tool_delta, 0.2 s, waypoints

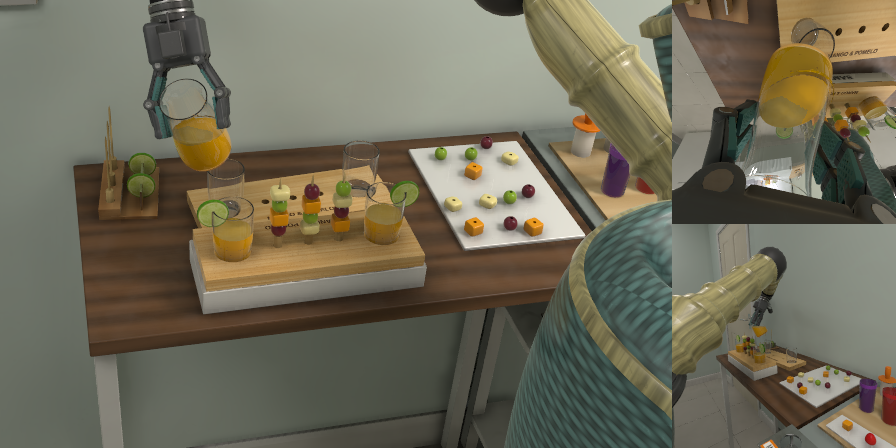R -152 750 1235, 22 84 -49, 97 -24 3, 75. Base. Camera 955, 4 59 80, 100 -7 0

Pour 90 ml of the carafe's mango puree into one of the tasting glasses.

R540523493494517507486 B500500500
